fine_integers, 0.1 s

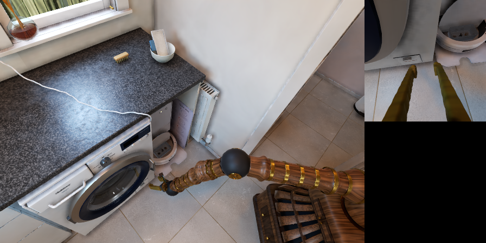R 1077 -279 163, 37 -38 -84, -71 -70 1, 64. Camera 1001 256 1712, -6 -59 -81, -100 -2 9
107719,-27908,16257,26053,-10866,7525,6438

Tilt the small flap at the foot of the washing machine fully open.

111384,-24768,14980,26037,-10864,7718,6438
